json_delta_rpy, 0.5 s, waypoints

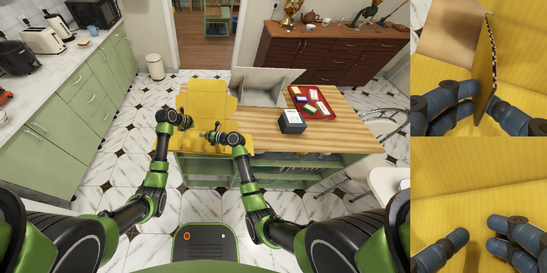R 619 -11 27, 58 29 -76, 2 -94 -34, 15, tips 0 -17 146, 12 16 146, -12 13 145. L 658 113 58, 41 6 -91, 14 -99 0, 0, tips 0 7 145, 12 -7 145, -12 -10 148. Base. Head 0 54. Camera 101 0 746, 58 0 -81, 0 -100 0

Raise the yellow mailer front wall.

{"right": {"position": {"x": -0.5, "y": -0.1, "z": -16.3}, "rotation": {"roll": -0.1, "pitch": 0.7, "yaw": 0.1}, "grip": 0.27, "index": {"index_x": 0.0, "index_y": -0.9, "index_z": -0.2}, "middle": {"middle_x": 0.0, "middle_y": 37.8, "middle_z": 5.8}}, "left": {"position": {"x": -5.7, "y": -21.9, "z": -22.8}, "rotation": {"roll": -0.1, "pitch": -2.2, "yaw": 26.0}, "thumb": {"thumb_x": 0.0, "thumb_y": -11.2, "thumb_z": -5.0}, "index": {"index_x": 0.0, "index_y": 5.0, "index_z": -1.0}, "middle": {"middle_x": 0.0, "middle_y": 14.0, "middle_z": -6.0}}, "base": {"forward": 0.0, "left": -0.1, "turn_left": 0.0}}
